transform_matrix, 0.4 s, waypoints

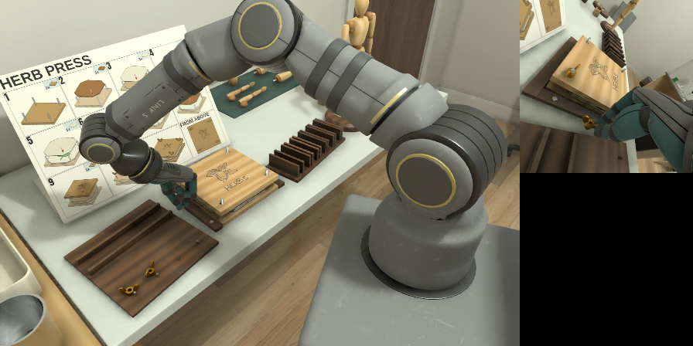R 481 -72 45, 0 0 -100, -71 -70 0, 0, tips 12 33 105, 15 43 105, 5 37 55. Base. Camera 112 434 586, 30 -73 -61, -93 -36 -2
matrix: 0.704 -0.710 0.000 0.481 -0.710 -0.704 0.000 -0.072 0.000 0.000 -1.000 0.045; gripper: 0.000; thumb: 0.012 0.033 0.105; index: 0.015 0.043 0.105; middle: 0.005 0.037 0.055
base: 0.000 0.000 0.000

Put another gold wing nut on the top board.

matrix: 0.858 -0.513 0.001 0.457 -0.513 -0.858 0.000 -0.081 0.001 -0.001 -1.000 0.082; thumb: 0.013 0.042 0.101; index: 0.016 0.034 0.101; middle: 0.005 0.038 0.053
